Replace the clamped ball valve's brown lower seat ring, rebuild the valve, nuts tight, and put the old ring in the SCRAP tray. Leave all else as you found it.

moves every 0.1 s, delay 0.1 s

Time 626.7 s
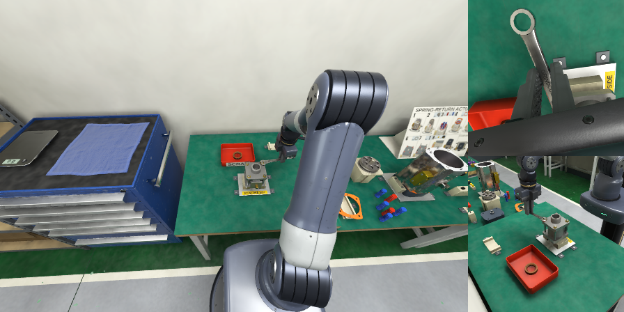C550 R557658376503600504517503402013e547540312 E497550

R504501486497508500500
R504501486497508500500
R504501486496508500500
R504501486496508500500
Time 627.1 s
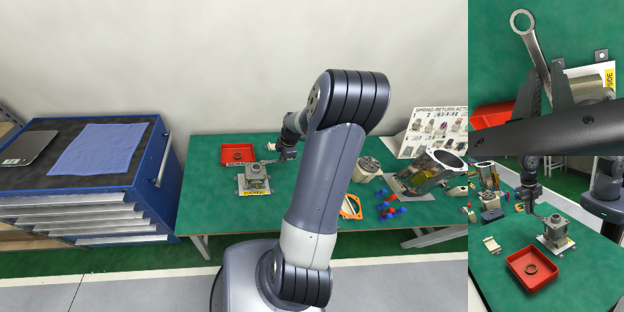C550 R557658375503600504511504401013e547540311 E497550

R503501485496508500500
R503501485496508500500
R503501485496508500500
R503501485496508500500
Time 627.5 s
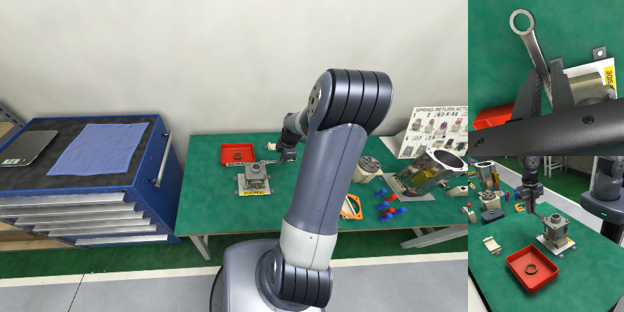C550 R557658374503600504505503400013e547539311 E497550

R503501485496508500500
R502501485496508500500
R502501485496508500500
R502501485496508500500
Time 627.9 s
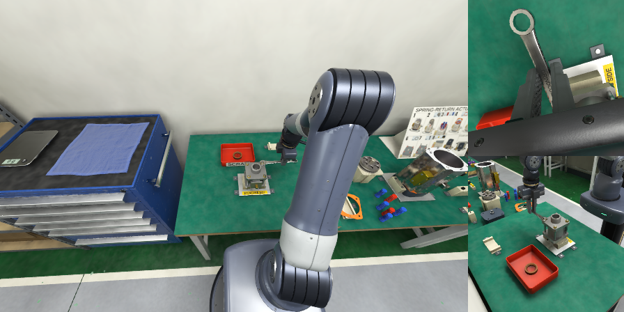C550 R557658372503600503499503400013e547539310 E497550

R502501484496508500500
R502501484496508500500
R501501484496508500500
R501501484496508500500
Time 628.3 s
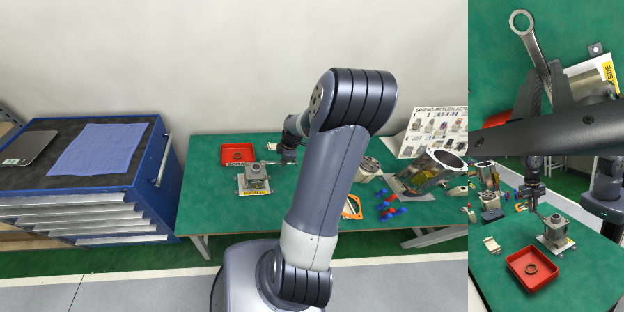C550 R558658371503600503493504400013e547538309 E497550

R501501484496508500500
R501501484496508501500
R501501484496508501500
R500501484496508500500
